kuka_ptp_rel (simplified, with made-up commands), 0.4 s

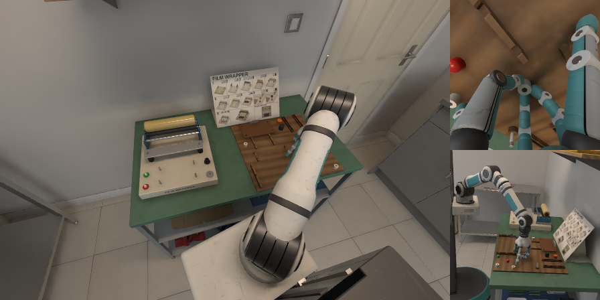R joints 56 55 76 0 49 -42, 419 -532 25, 0 0 -100, 97 -25 0, 16, tips 0 -16 146, 103 -34 138, 9 13 146, -10 13 146, -106 -34 135. Torso joints 697. Base. Camera 10 149 819, 57 -29 -77, -45 -89 0

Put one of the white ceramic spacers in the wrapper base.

PTP_REL {A1 0.02, A2 -0.24, A3 0.01, A4 0.00, A5 0.24, A6 -0.02}
GRIP(1.8)
SET_index({index_x -3.5, index_y 1.2, index_z 1.9})
SET_little({little_x 7.0, little_y 2.3, little_z 5.0})
